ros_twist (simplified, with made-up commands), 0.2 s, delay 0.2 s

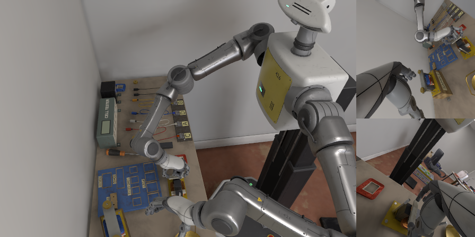R 510 108 91, 1 7 -100, -99 11 0, 39, tips 13 13 129, 17 88 130, 7 49 68, -11 46 60. L 579 434 341, 47 18 -87, -50 86 -9, 104, tips 9 10 133, 25 -112 135, 6 -113 135, -11 -113 131. Base. Camera 592 756 1109, -10 -70 -71, -99 14 0

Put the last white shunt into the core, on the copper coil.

right_twist: {linear: {x: 0.001, y: 0.002, z: -0.009}, angular: {x: 0.00, y: 0.00, z: 0.00}}
right_gripper: {position: 0.023}
right_thumb: {thumb_x: 0.000, thumb_y: 0.000, thumb_z: 0.000}
right_index: {index_x: 0.000, index_y: 0.000, index_z: 0.000}
right_middle: {middle_x: 0.000, middle_y: 0.000, middle_z: 0.000}
right_ring: {ring_x: 0.000, ring_y: 0.000, ring_z: 0.000}
left_twist: {linear: {x: 0.000, y: 0.000, z: 0.000}, angular: {x: 0.00, y: 0.00, z: 0.00}}
left_gripper: {position: 0.104}
left_thumb: {thumb_x: 0.000, thumb_y: 0.000, thumb_z: 0.000}
left_index: {index_x: 0.000, index_y: 0.000, index_z: 0.000}
left_middle: {middle_x: 0.000, middle_y: 0.000, middle_z: 0.000}
left_ring: {ring_x: 0.000, ring_y: 0.000, ring_z: 0.000}
cmd_vel: {linear: {x: 0.000, y: 0.000}, angular: {z: 0.00}}
